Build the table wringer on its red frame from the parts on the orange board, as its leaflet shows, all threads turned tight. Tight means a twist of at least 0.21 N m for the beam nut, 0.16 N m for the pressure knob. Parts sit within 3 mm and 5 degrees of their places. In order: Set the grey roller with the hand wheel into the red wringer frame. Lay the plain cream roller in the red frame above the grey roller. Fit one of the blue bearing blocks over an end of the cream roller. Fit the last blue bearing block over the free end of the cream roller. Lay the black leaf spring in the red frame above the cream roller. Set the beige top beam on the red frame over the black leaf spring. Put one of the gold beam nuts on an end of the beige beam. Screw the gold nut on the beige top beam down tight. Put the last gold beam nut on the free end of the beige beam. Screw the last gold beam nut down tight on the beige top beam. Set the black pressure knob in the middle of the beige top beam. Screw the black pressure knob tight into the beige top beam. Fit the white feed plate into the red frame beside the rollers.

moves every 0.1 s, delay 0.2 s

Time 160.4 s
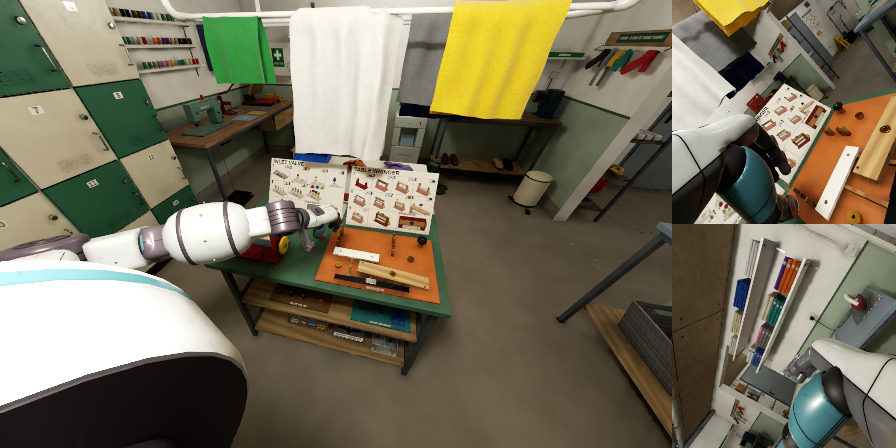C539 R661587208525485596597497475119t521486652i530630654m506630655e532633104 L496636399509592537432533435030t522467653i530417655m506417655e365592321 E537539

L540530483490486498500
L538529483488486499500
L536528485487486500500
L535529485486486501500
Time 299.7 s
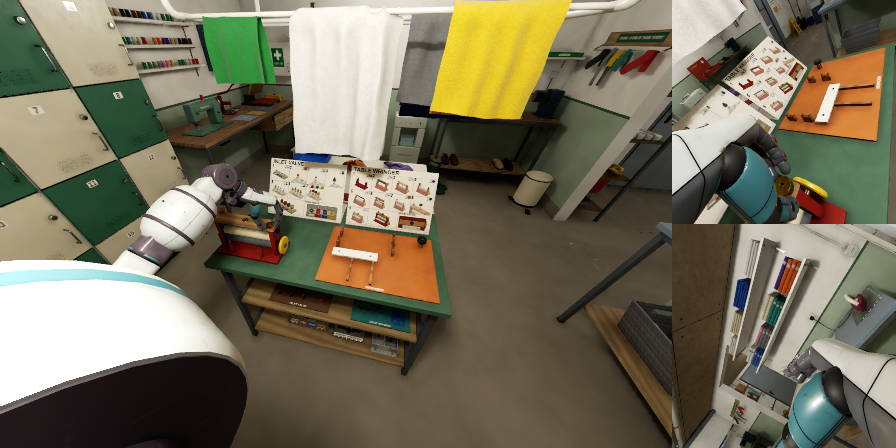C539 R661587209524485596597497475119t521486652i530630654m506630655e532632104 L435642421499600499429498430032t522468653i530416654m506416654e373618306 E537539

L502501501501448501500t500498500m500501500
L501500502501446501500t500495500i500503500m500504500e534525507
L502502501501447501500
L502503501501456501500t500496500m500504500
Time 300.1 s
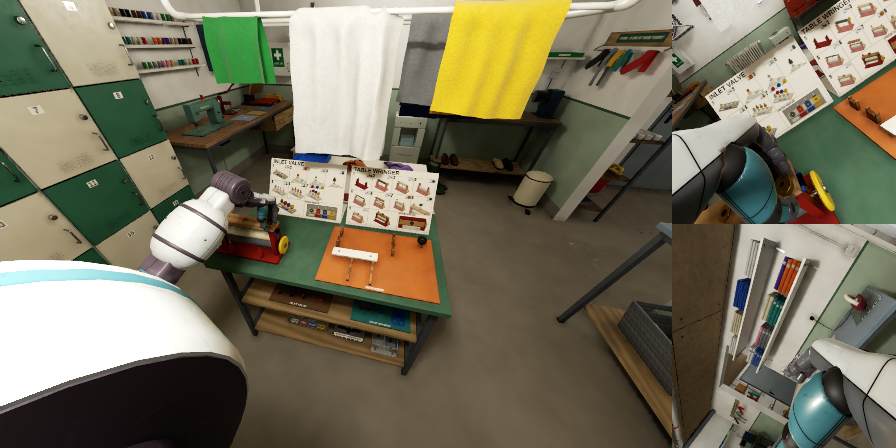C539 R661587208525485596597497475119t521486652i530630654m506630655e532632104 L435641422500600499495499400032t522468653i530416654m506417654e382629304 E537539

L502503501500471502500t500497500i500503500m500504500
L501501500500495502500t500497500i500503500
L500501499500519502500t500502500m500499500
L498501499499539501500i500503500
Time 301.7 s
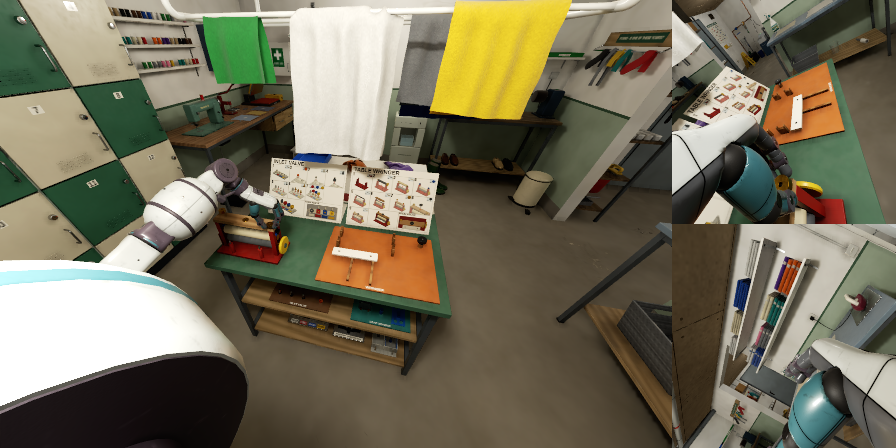C539 R661587208525485596597497475119t521486652i530630654m506630655e532633104 L435643421499600501400499496018t523461653i530422654m505423654e374603323 E537539

L501497500499510500500t500500499m499499500
L501495500500489500500t499500499i500499500
L501497499500472500500i500498500m500498500
L500498499500463500500t500501500i500496500m500496500
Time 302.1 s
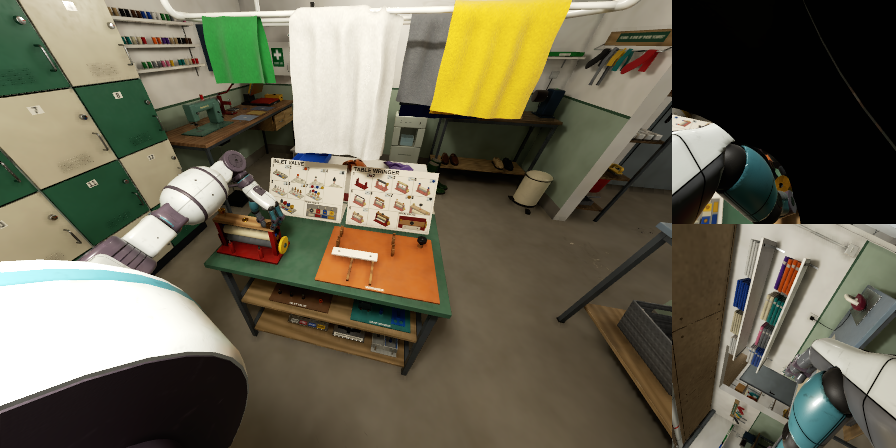C539 R661587208525485596597497475119t521486652i530630654m506630655e532632104 L434642421499600500404499529021t523463653i530421654m505423654e377599329 E537539

L500500499500466499500t500503500i500496500m500495500
L501500499501475499500i500498500
L501500500501486500500t500503500m501497500
Lt499502500i500500501
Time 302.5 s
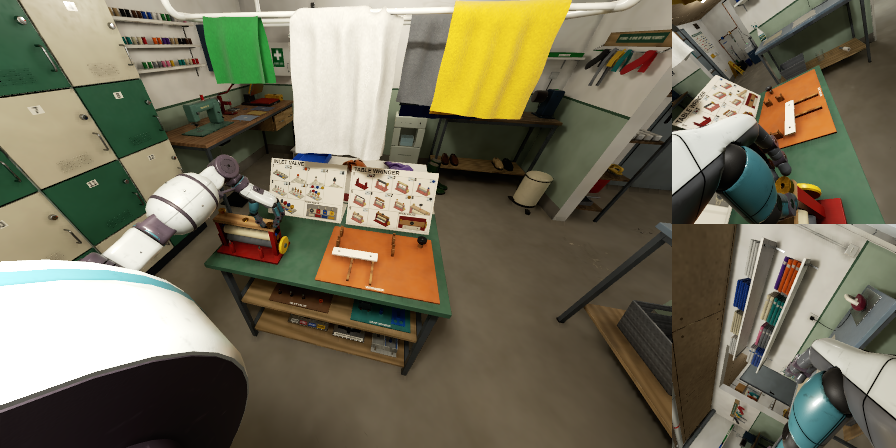C539 R661587208524485596597497475119t521486652i530630654m506630655e532632104 L435641422499600499401499485026t523464653i530418654m505419654e371604319 E537539

Li500499500
Li500499500
L500500500500498499500
L500500500500490500500
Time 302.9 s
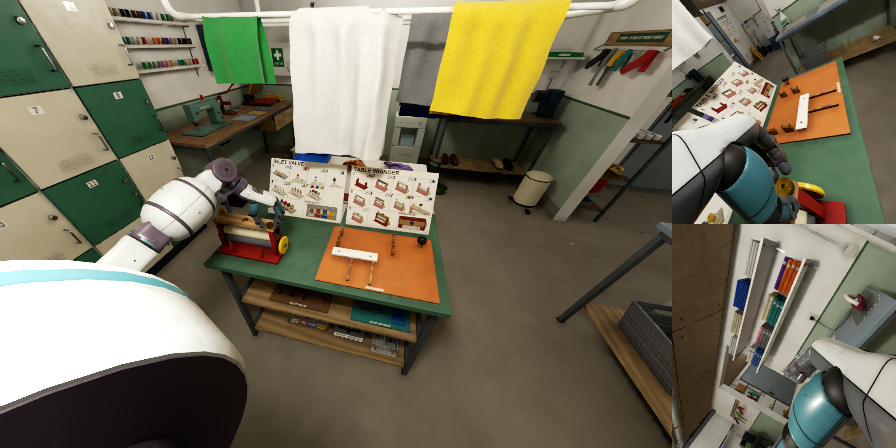C539 R661587208525485596597497475119t521486652i530630654m506630655e532632104 L435641421499600500404499472031t522468653i530417654m506416654e370606316 E537539

L501501499500479500500
L501500499500467500500
L501501499501458500500e498521473
L501500500501453500500
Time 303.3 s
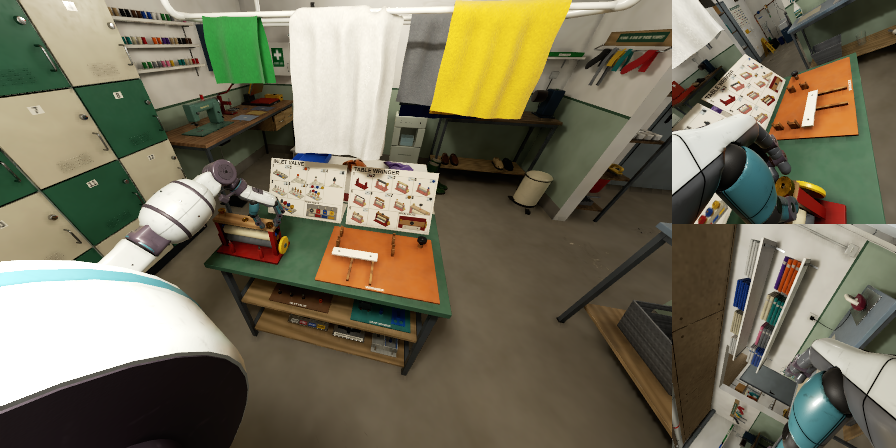C539 R661587208525485596597497475119t521486652i530630654m506630655e532632104 L435641421499600500409499458031t522468653i530416654m506416654e369608313 E537539

L501500500501451500500e509525482
L502500501501451501500
L502500501501450501500m500501500
L502500502501449501500t500497500i500503500m500504500e530526507
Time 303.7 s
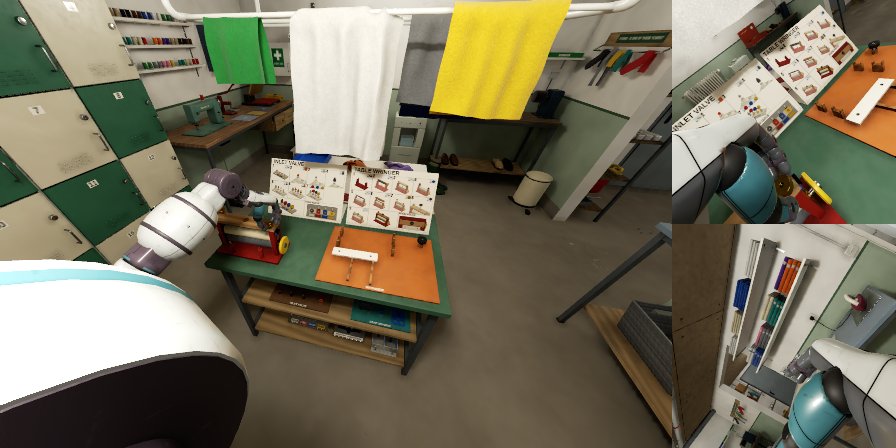C539 R661587209525485596597497475119t521486652i530630654m506630655e532632105 L435642421499600499452499412031t522468653i530416654m506416654e370616304 E537539

L501501502501450501500m500505500
L501502501501457502500i500503500m500505500
L501502501501468502500t500497500i500503500m500504500
L501502500500490502500i500503500
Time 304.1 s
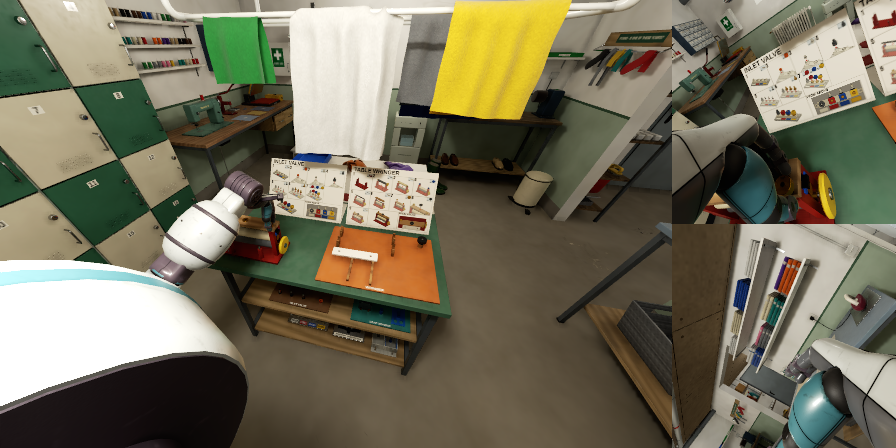C539 R661587209525485596597497475119t521486652i530630654m506630655e532633105 L435642422501600500530499404026t522465653i530419654m506420654e385629308 E537539

L500501499499513502500i500503500m500499500
L499501499499535501500t500497501
L499501498499549500500t500493499i499504499m500504499
L499499498500553499500t501482494i499512496m501508497
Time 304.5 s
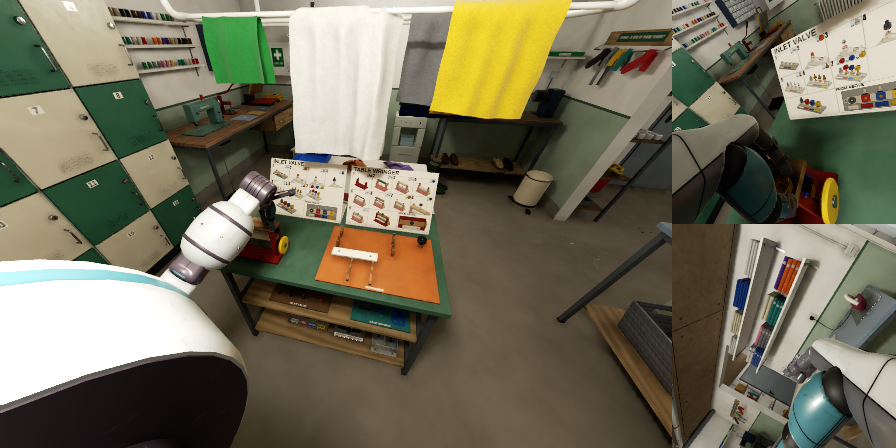C539 R661587208525485596597497475119t521486652i530630654m506630655e532632104 L436642422499600500533500406022t522463653i530421654m506421655e382627307 E537539

L499499499500552499500t502476491i499517494m501511496
L499499499500550498500t501481493i500514495m501509496
L499498500500548498500t500484495i500512496m500508497
L498498500499547498500i499510497
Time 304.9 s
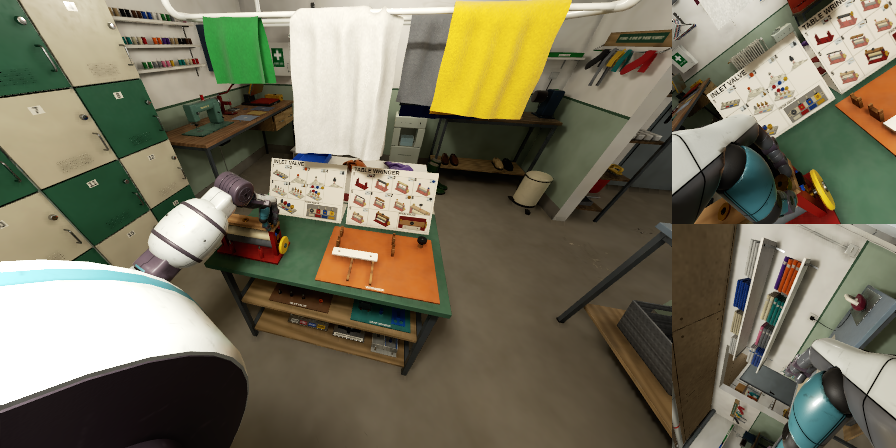C539 R661587208524485596597497475119t521486652i530630654m506630655e532632104 L436643421497600500469499405018t523460652i530422654m506422654e372619303 E537539

L498498500499548499500t499485495i499509497e499476526
L499498501499549499500t499486495
L499498501499549499500
L499497501499547499500t499486496i500508498m501507498
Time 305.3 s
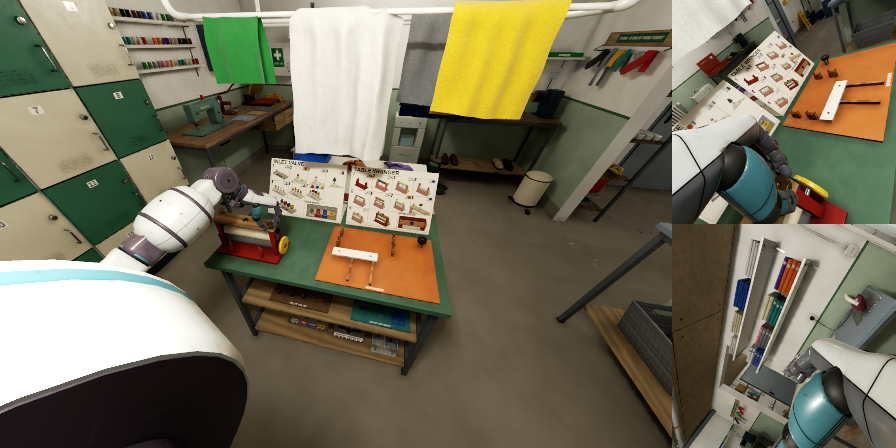C539 R661587208524485596597497475119t521486652i530630654m506630655e532632104 L435643421498600500416498446017t523460652i530423654m505422654e367608310 E537539

L500497501499544499500t499491498i500505499m501504499e512465540
L500497501499537500500t500498500i500501500m500501500
L499496501499523500500t500499500i500499500m500499500
L500496500499500500500t500500499i500499500m500499500
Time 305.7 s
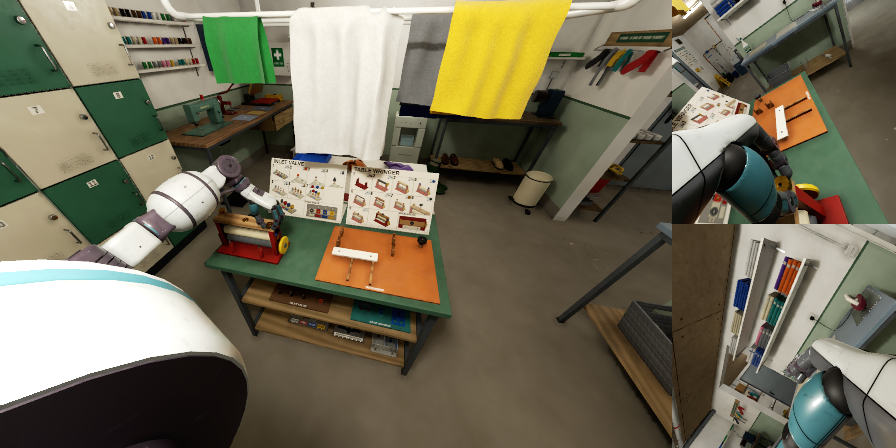C539 R661587209525485596597497475119t521486652i530630654m506630655e532633104 L435643421499600501401499517018t523462653i530424654m505423655e373594328 E537539

L501496500499478500500t499500499i500499499m500498499e489507484
L501497499500464500500t499500499i500499499e493533469
L501499499500457500500t499502500i499496500m500496500e497546462
L501501499501454500500t500502500
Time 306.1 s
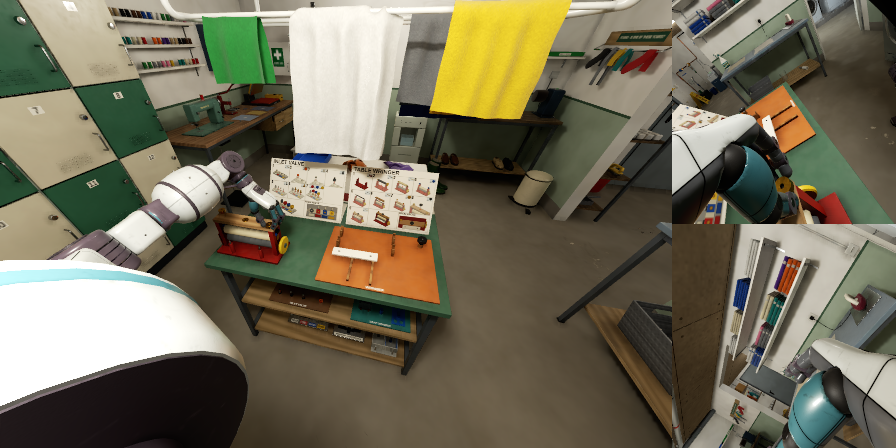C539 R661587209524485596597497475119t521486652i530630654m506630655e532632104 L435642421499600499400499508022t523464652i530422654m505421654e371599323 E537539

L501500500501452500500t500502500i500498500e492528462
L501499500501451500500i500499500m500498500
L501500500501452500500t499502501i500499501m500498500e501524472
L501501500502453500500i500498501
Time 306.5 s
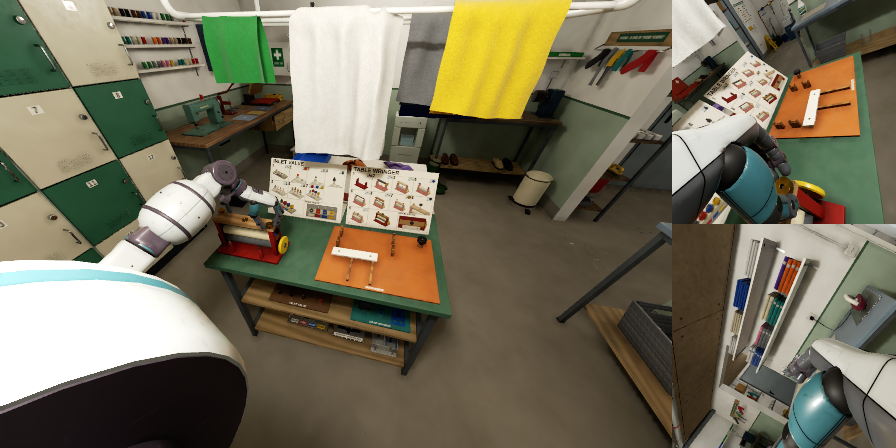C539 R661587208524485596597497475119t521486652i530630654m506630655e532632104 L435641421499600499417498445028t523466652i530419653m505418654e369611309 E537539

L502501501502452500500i500498501m501499500
L502501501501451501500t499499500i500500501m501501500e520526496
L502501501501448501500t499495500i500504500m501505500
L502502501501446501500t499494500i500506500m500505500
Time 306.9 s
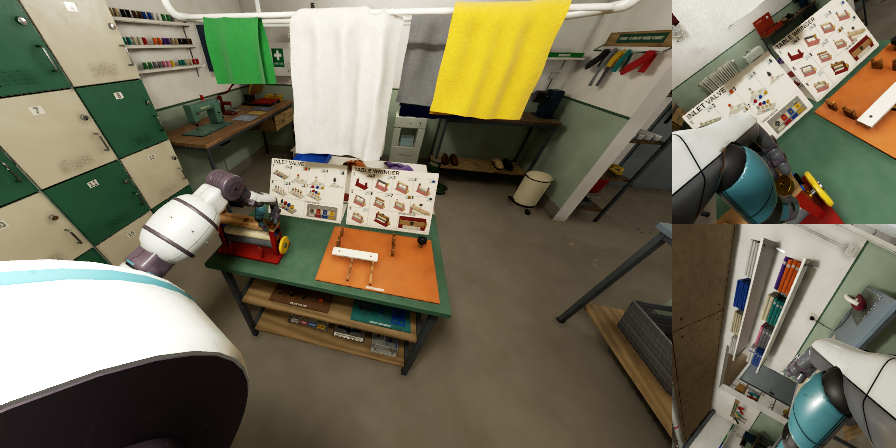C539 R661587209525485596597497475119t521486652i530630654m506630655e532633105 L435641422500600499471499404031t522468653i530417655m506416654e374621303 E537539

L502501502501453502500i500506500m500505500
L501502501500464502500t500499500i500502500m499500500
L501502500500488502500t501492498i500505498m500501499
L500502499499512502500t502485495i500510496m500503498
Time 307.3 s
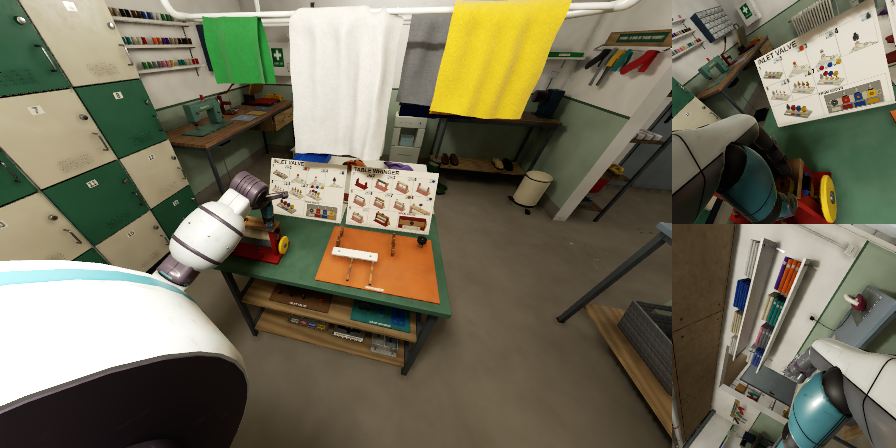C539 R661587208525485596597497475119t521486652i530630654m506630655e532633104 L435642422501600500534500406023t521463654i530421655m506420655e384629307 E537539

L499501498499534501500m501504498
L499500498499548500500t501485495i499511497m500506498
L498499499500554500500t500483495i499512497m501507498
L498499499500552499500t500482494i499513496m500508498
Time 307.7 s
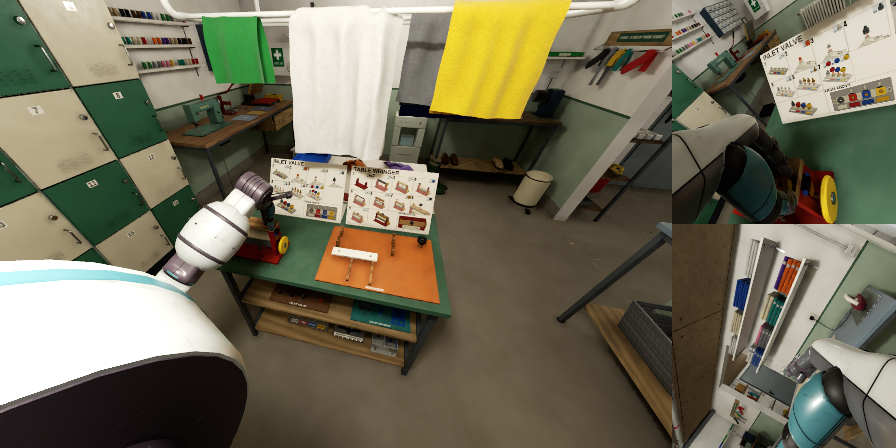C539 R661587208525485596597497475119t521486652i530630654m506630655e532632104 L436642422499600500525500403018t523460652i530423654m506421654e382627306 E537539

L498499499500550499500
L498499500499549499500t500483495i499512496
L498499500499548499500t499485496i499510497m501506498
L498499501499548498500t499486496i499509497e500477526
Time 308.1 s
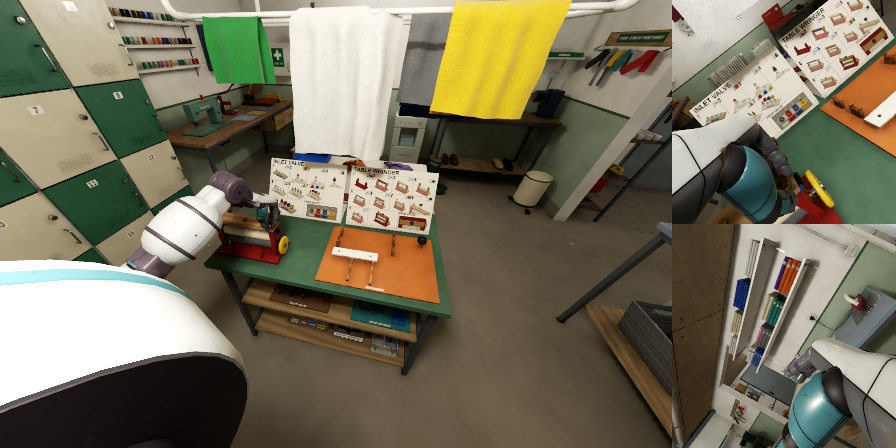C539 R661587208524485596597497475119t521486652i530630654m506630655e532632104 L435642421498600500453499412017t523460652i530423654m505422654e369616304 E537539

L498499501499549499500t499488496i500508497m501505498
L499499501499549499500t499489497i500507498m501504498
L500499501499549500500t499490497i500506498
L499498501499545500500t499494498i499503499m500502499e513466541
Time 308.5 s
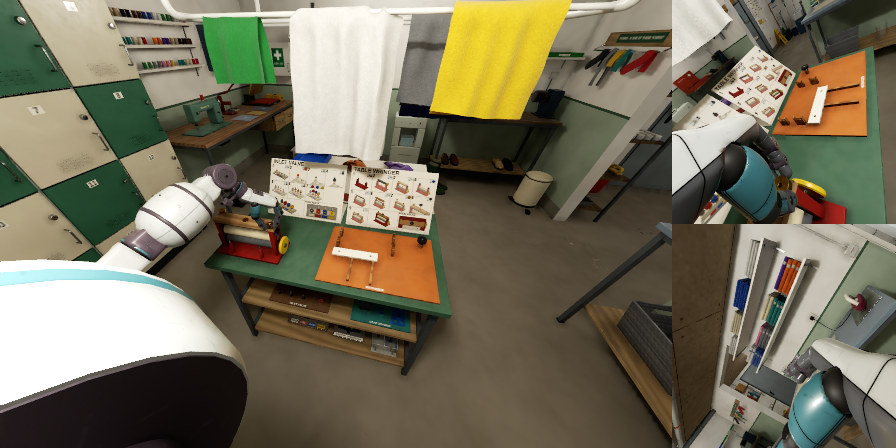C539 R661587208525485596597497475119t521486652i530630654m506630655e532632104 L435643421498600501405499470018t522461653i530424654m505422654e369603317 E537539

L499498501498537500500t500499500i499500500m500500501
L499497501499522500500t500499500i500499500m500499500
L501496501499501500500t500501500i500499500m500499500e500494504
L501496500499482500500e492508486
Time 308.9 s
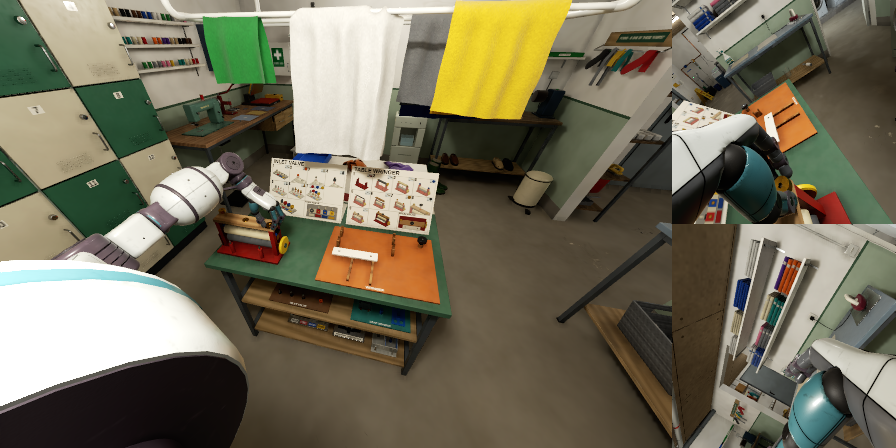C539 R661587209525485596597497475119t521486652i530630654m506630655e532633105 L434643421499600501403499523019t523462653i530423654m505421654e373594328 E537539

L501498499500467500500t499500499i500499500m500498500e489523472
L500500499501463499500t499503499i500496500m500495500
L500500500501469499500m500496500
L500499500501480500500t500503500
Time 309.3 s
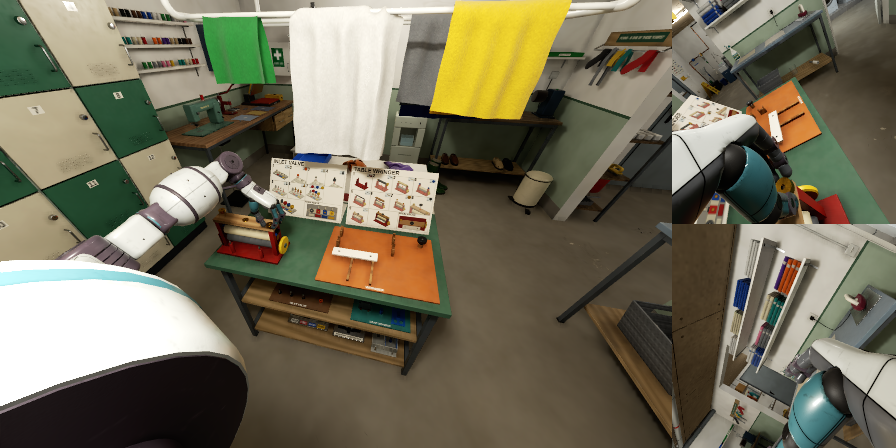C539 R661587209524485596597497475119t521486652i530630654m506630655e532632104 L435642421498600500400498497024t522464653i530421654m506420654e370600321 E537539

L501500500500490500500i500498500
Lt500501501
Li500499500
Lt499501500i500499500
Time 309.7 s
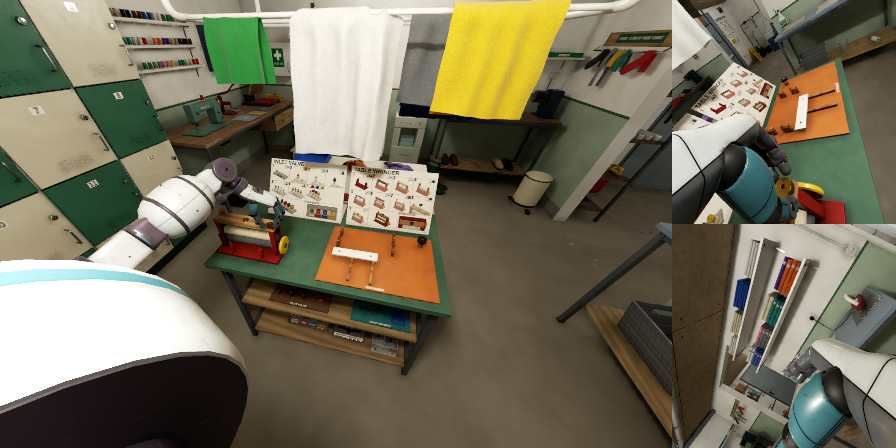C539 R661587209524485596597497475119t521486652i530630654m506630655e532632104 L435641421499600499404499472030t522467653i530417654m506416654e368602316 E537539

L500500500501496500500
L500500500501486500500
L501501499500475500500
L501500499500464500500
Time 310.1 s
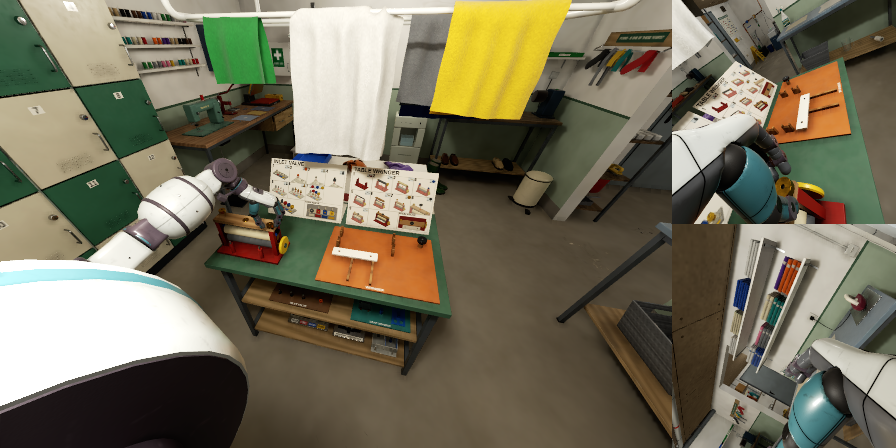C539 R661587209525485596597497475119t521486652i530630654m506630655e532632104 L435641421499600500405499470032t522468653i530416654m506416654e368603316 E537539

L501500500501457500500e497519476
L501500500501454500500
L502500500501454500500
L502500501501453500500e514523493
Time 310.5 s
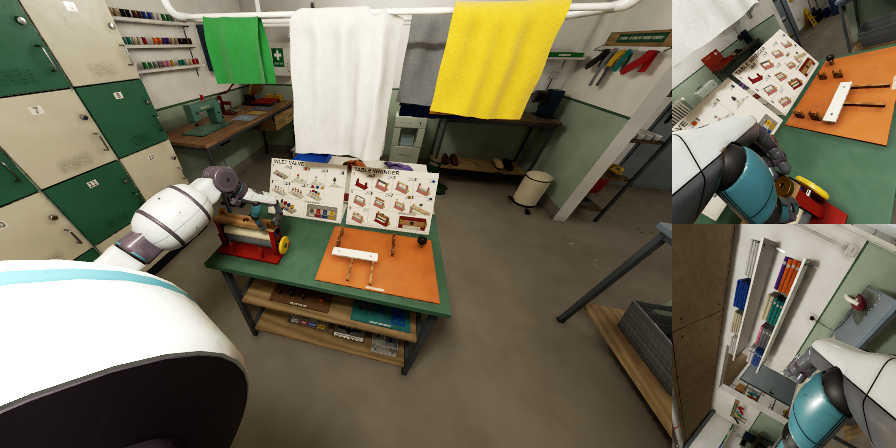C539 R661587208525485596597497475119t521486652i530630654m506630655e532632104 L435641421499600499435499424032t521468653i530416654m506416654e366610306 E537539

L501501502501452501500m500501500
L501501502501451501500t500496500i500503500m500504500
L501501501501451502500
L502502501501458502500i500504500m500504500
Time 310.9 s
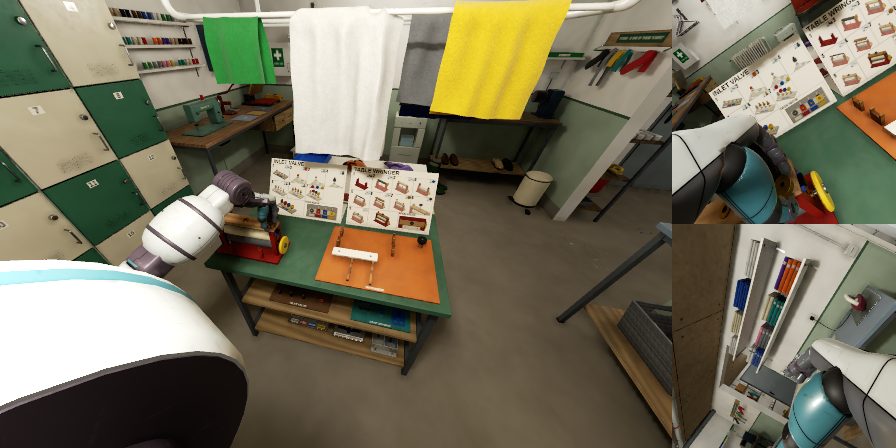C539 R661587209525485596597497475119t521486652i530630654m506630655e532633105 L435642422500600499488499401032t521468653i530416654m506416654e371617304 E537539

L502502501500470502500t500497500i500504500m500504500
L501502500500493502500t500497500
L500501499500516501500i500499500m500499500
L499500498499536501500t500501500i499500500m500501500
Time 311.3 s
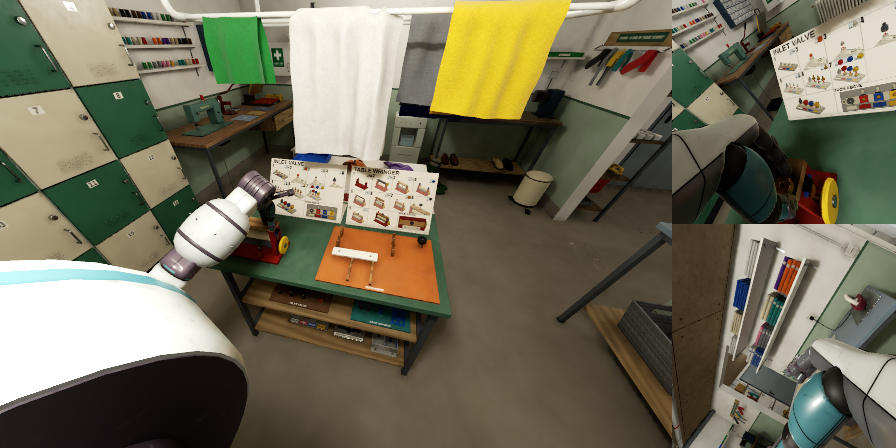C539 R661587209525485596597497475119t521486652i530630654m506630655e532633104 L436642422500600500547500412023t521464653i530420654m505421654e382624310 E537539

L499500498499549500500t501492498i499506499m501503499
L499499499500552499500t502483495i499513497m501508498
L499500499500550499500t502477492i500517494m501509496
L499499499500548499500t501480494i500515495m500508497
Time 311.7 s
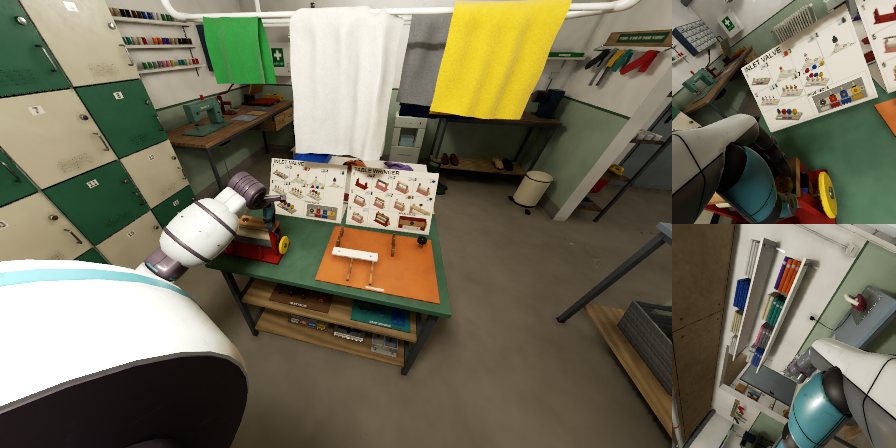C539 R661587209524485596597497475119t521486652i530630654m506630655e532632104 L436642422498600499505499400022t522463653i530420655m505421655e373619306 E537539

L499499499499547498500m500508497e488476509
L499498500499546498500t501481494
L499499500499546499500t502482494i499512496
L499499500499547499500t501484495i499511497m501506498
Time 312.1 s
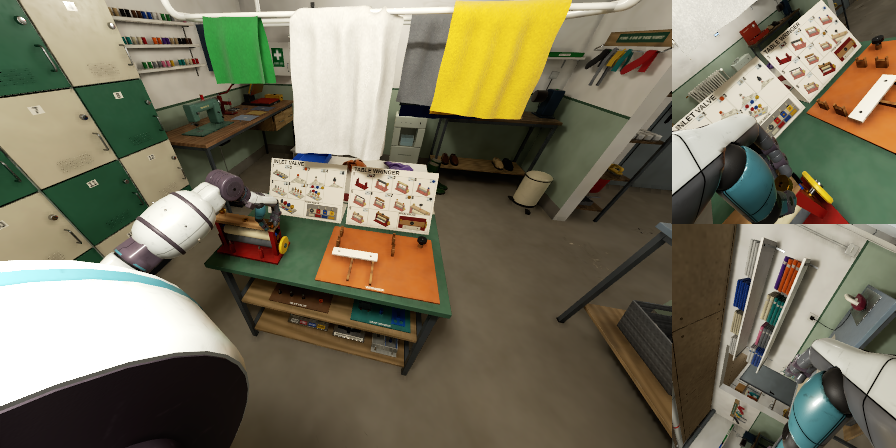C539 R661587209524485596597497475119t521486652i530630654m506630655e532632104 L435643421498600500439499421018t522460652i530422654m505423654e364608305 E537539

L499498501499546499500t501485496
L500498501499545499500t501486496i500510497
L500498501499543500500t501489497i500508498m500504499e511463540
L500498501499537500500t500495499i500502500m500501500e512465536
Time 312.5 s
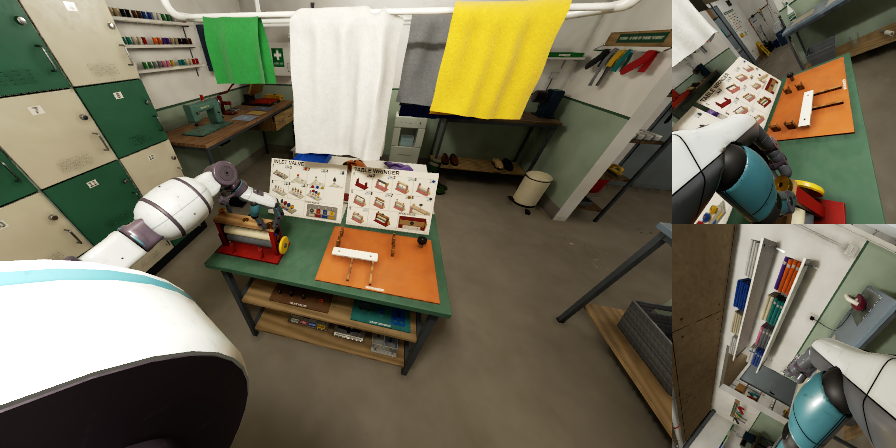C539 R661587209525485596597497475119t521486652i530630654m506630655e532633104 L435643421499600501402499482018t522461653i530422654m506423654e368597320 E537539

L499498500499529500500t500499499i500499500m500499500
L500497500499509500500t499500500i500499500m500499500
L501497500499487500500i500499500m500498500
L501496499500471500500t499500500i500498500m500498500e485514476
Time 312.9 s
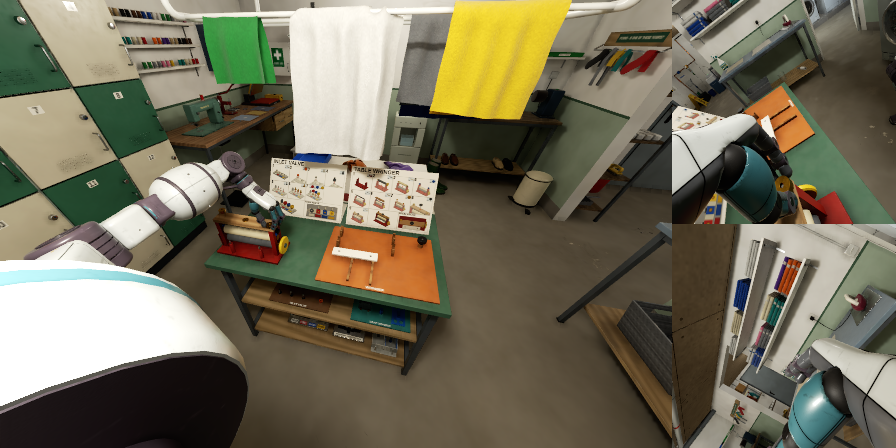C539 R661587209525485596597497475119t521486652i530630654m506630655e532633105 L434642422499600501404499527020t523462653i530422655m505423655e371588330 E537539

L501498498500463500500t500501500i500497500m500497500e491537466
L500501498500459500500t500503499i500496500m500496500e492540462
L501500500501457500500
L501500501501455500500m500497500
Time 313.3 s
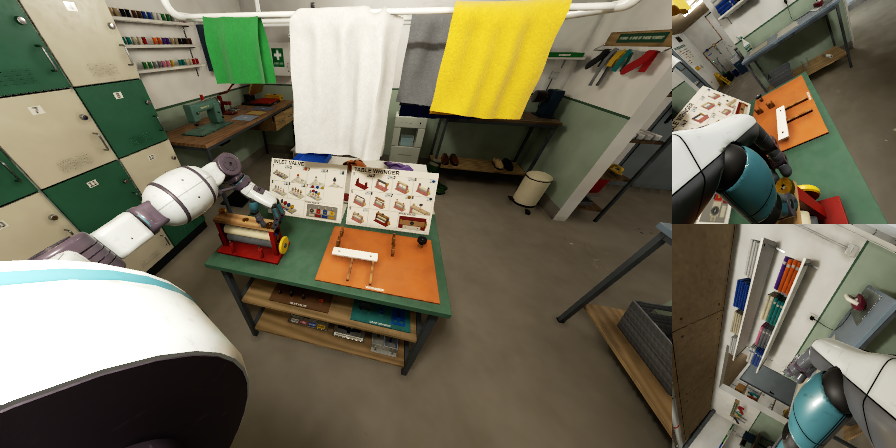C539 R661587208524485596597497475119t521486652i530630654m506630655e532632104 L435642421499600499401499487025t522465653i530419655m505420655e367598319 E537539

L501500500501455500500t500501501m500498500
L501500500502456500500t500501501i500499500e497520475
L501500500502456500500
L501501501502455500500
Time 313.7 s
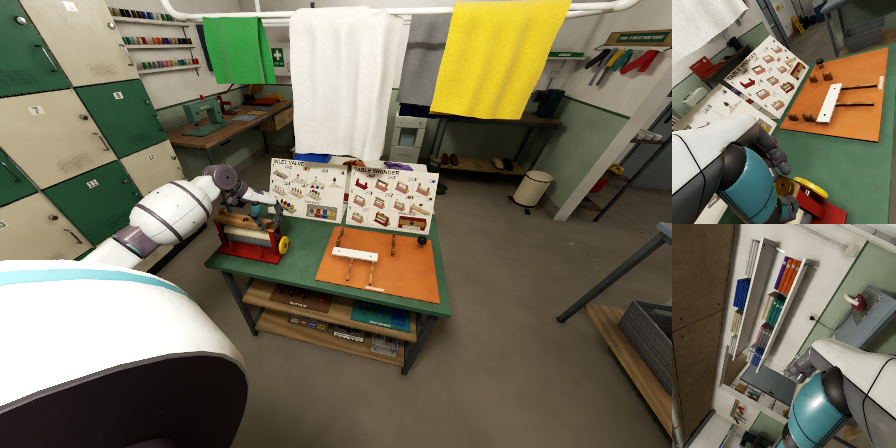C539 R661587209524485596597497475119t521486652i530630654m506630655e532632104 L435641421499600499428498430031t521467653i530417655m505416655e363605307 E537539

L502500501501455500500
L502501501501453501500t500496500i500504500m500504500e521524505
L501501501501448501500t500495500i500506500m500505500
L501502501501450501500t500495500m500505500
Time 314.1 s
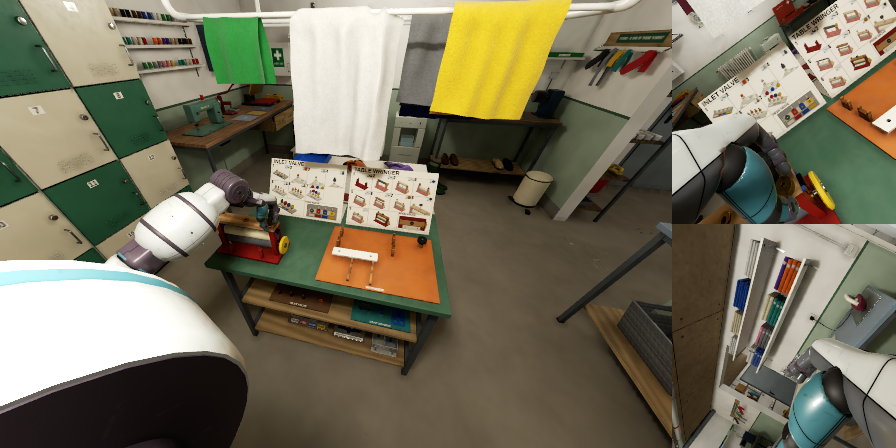C539 R661587209525485596597497475119t521486652i530630654m506630655e532633105 L435642422500600499476499403032t521468653i530416655m505416655e366611304 E537539

L501502502501460502500t500496500i500501500m500504500
L501502501t500495498i500504498m500501499
L501501500500505502500t501488496i499509497m501503498
L499501499499528501500t502483494i499512496m501505497
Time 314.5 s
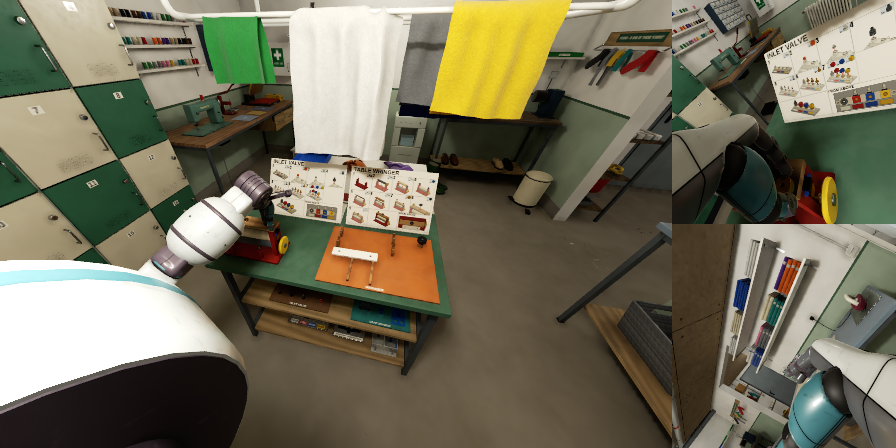C539 R661587208525485596597497475119t521486652i530630654m506630655e532633104 L435642422500600500545500411022t521463653i530420655m505422655e379621311 E537539

L499500498499545500500t502484495i499510497
L499499498499551500500t502479494i500514496m500507498
L498499499500550499500t501478493i500515495m500507497
L499499499500547499500i500516495m500508497
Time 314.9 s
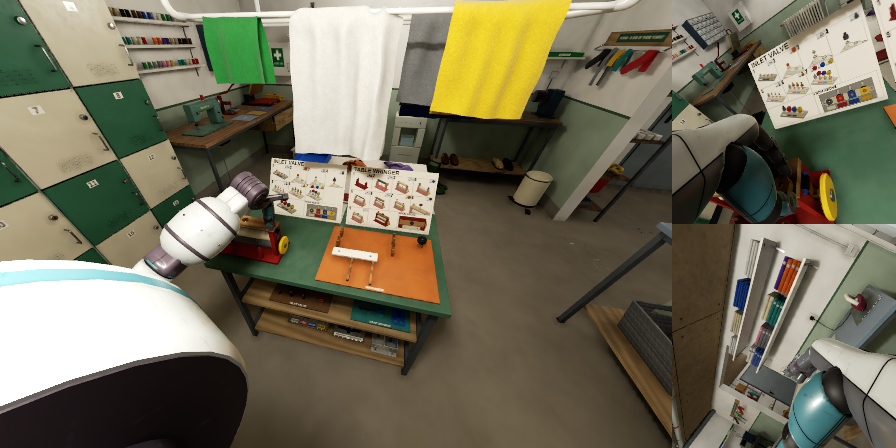C539 R661587208524485596597497475119t521486652i530630654m506630655e532632104 L436642422498600499512500401018t522461652i530422654m506422654e372616307 E537539

L499499500500545499500t501479493i499515495
L499499500499544499500t501481494i499514496m501507498
L498499501499544498500t501483495i499511497m501506498
L498499501499545499500t500484495i499510497
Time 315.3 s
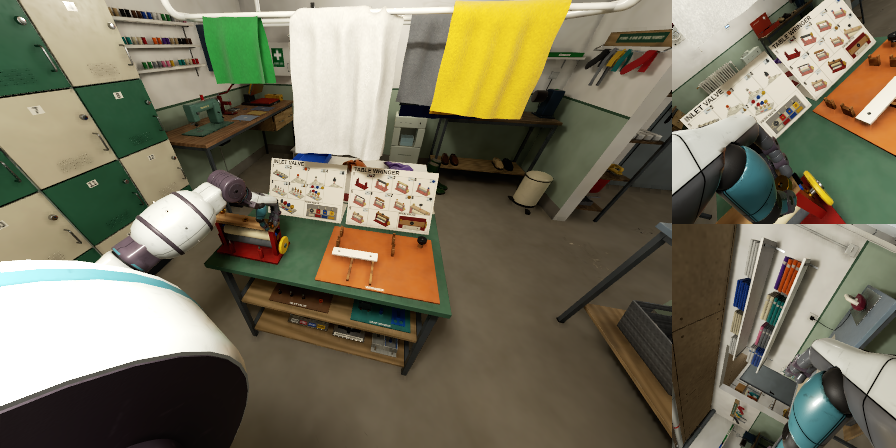C539 R661587208524485596597497475119t521486652i530630654m506630655e532632104 L435642421498600500440499420017t522460652i530423654m505423654e362603307 E537539

L499499501499545499500t500486496i499509497m501505498
L499499501499543499500t499487496i499509497m501504498
L499499501499540499500t499488497i499508498m501504499e514478534
L500499501499537500500t499490497i500506498m500503499e514474535
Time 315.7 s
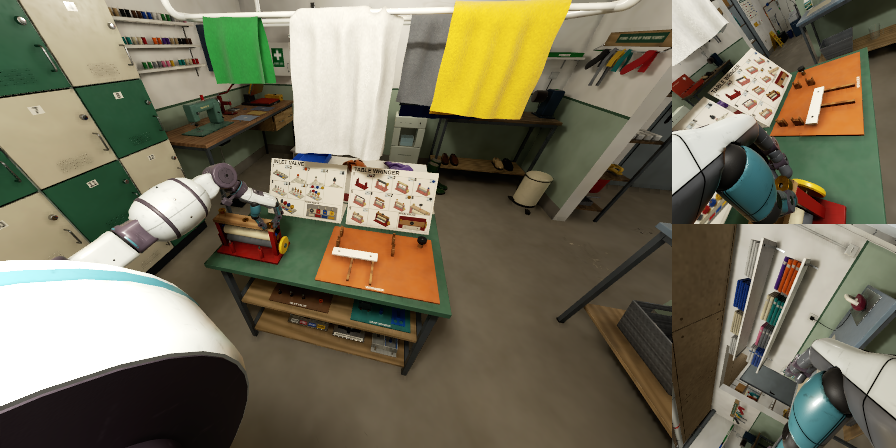C539 R661587209525485596597497475119t521486652i530630654m506630655e532632104 L435643421498600501407499464018t523461653i530423654m505423654e363597314 E537539

L500498501499534500500t500495499i500503500m500501500
L499498501499530500500t500499500i500499500m499500500
L500497501499513500500t500500499m500499500e509494513
L501496501500493501500t500500499
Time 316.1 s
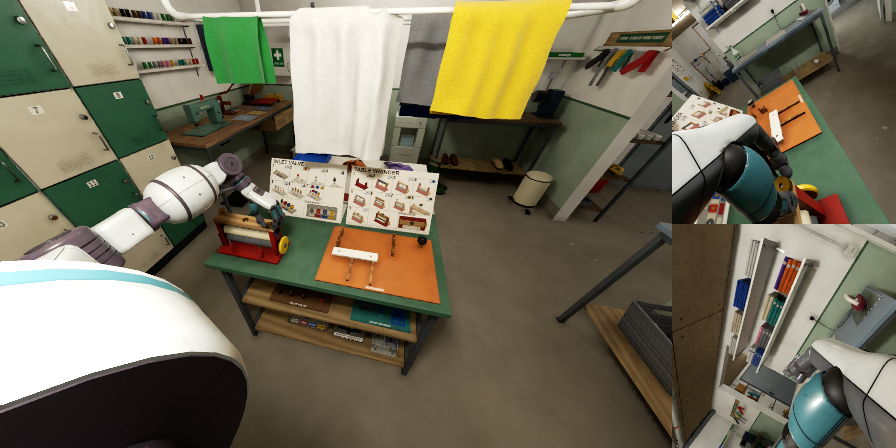C539 R661587208525485596597497475119t521486652i530630654m506630655e532632104 L434642421500600500402500522019t523462653i530423654m506422654e371588330 E537539

L502497499500477501500t499500500i500499500m500498500e489511481
L501498498500468500500t500501500i500498500m500497500e493536470
L500501498500466499500t500503500i500496500m500496500
L500501500500471499500e492523473
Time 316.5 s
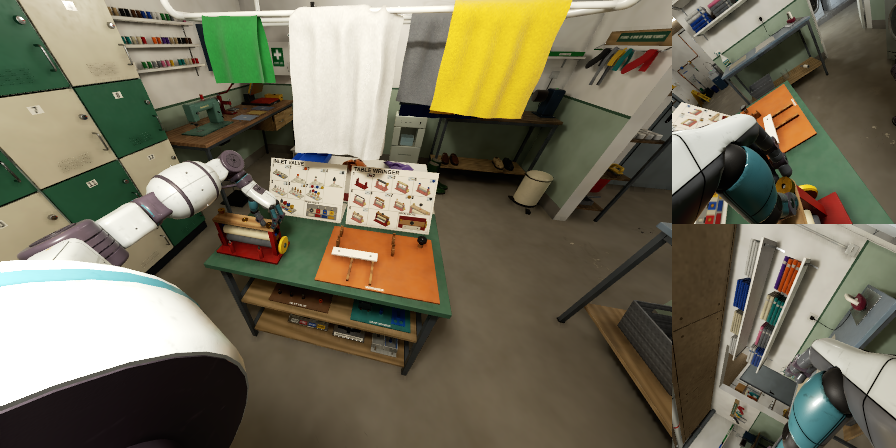C539 R661587208524485596597497475119t521486652i530630654m506630655e532632104 L435641421498600500400498508024t522465653i530421654m505421654e369593324 E537539

L500499501501481500500m500498500
L500500500501491500500t499502500i500499500m500498500
Li500499500
Li500499500
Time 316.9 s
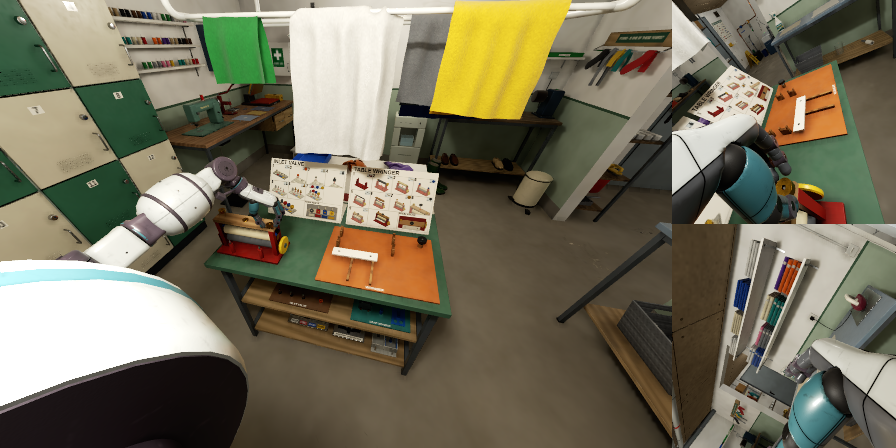C539 R661587209524485596597497475119t521486652i530630654m506630655e532632104 L435641421499600499403499474029t523467653i530418655m505418654e366599317 E537539

Li500499500
L500501500500495500500
L500500500500485500500
L501500500500474500500
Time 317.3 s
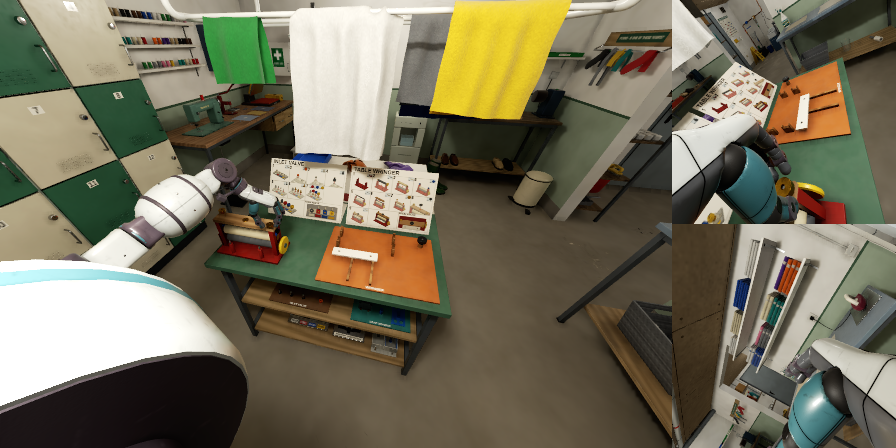C539 R661587208525485596597497475119t521486652i530630654m506630655e532632104 L435641421499600500404499472031t522468653i530417655m505416654e366599316 E537539

L501500499500464500500
L501501499501458500500
L501500500501456500500e500519480
L501500501501456500500
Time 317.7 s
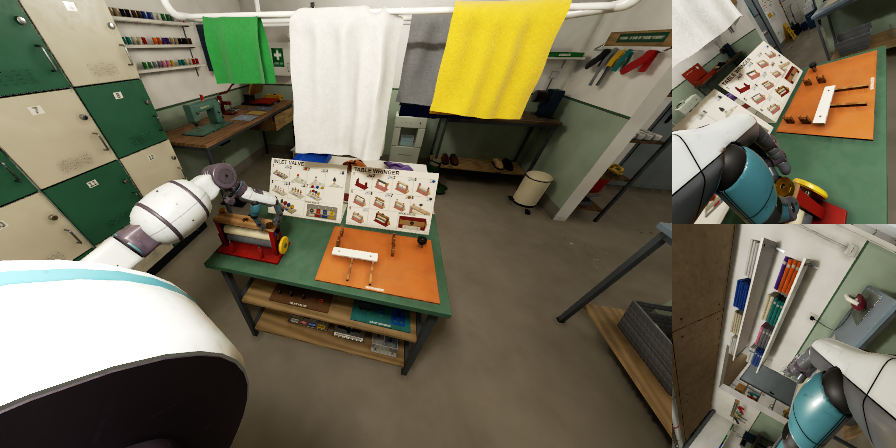C539 R661587208524485596597497475119t521486652i530630654m506630655e532632104 L435642421499600499419498441032t522468653i530416655m505416654e364603310 E537539

L502500501501455501500
L502500501501453501500i500501500e518523502
L502501501502451501500t500497500i500504500m500504500
L501502502501450501500t500496500i500505500
